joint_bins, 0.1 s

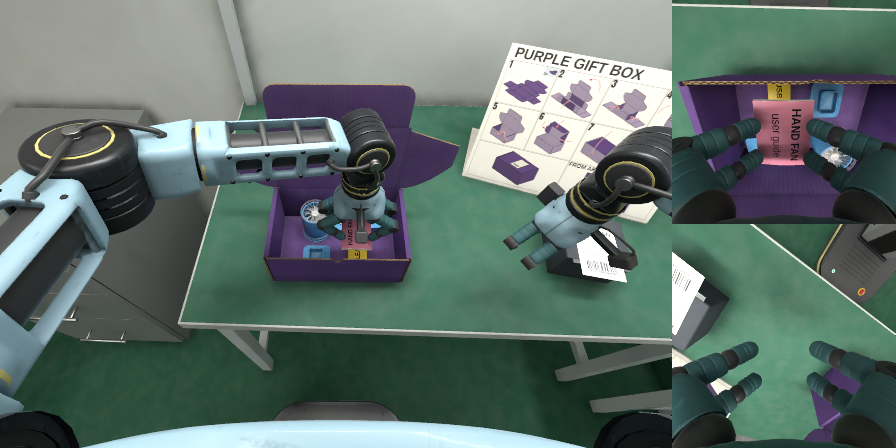R joints 72 84 -85 123 -99 75 99, 392 -332 150, 7 5 -100, -50 86 0, 46, tips 19 -31 115, 19 31 115, -19 31 115, -19 -31 115. L joints 79 8 -96 81 -100 81 164, 447 -39 114, 0 0 -100, 2 100 0, 40, tips 19 27 112, 19 -28 113, -19 -28 113, -19 27 112. Torso joints 754. Base. Head 0 57. Camera 123 -3 641, 54 0 -84, 0 -100 0

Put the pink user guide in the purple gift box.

128 128 128 128 128 128 128 104 128 128 128 128 128 128 128 128 128 128 128 128 121 124 124 119 124 121 125 57 128 128 128 128 128 128 128 128 128 128 128 128 128 128 128 128 128 128
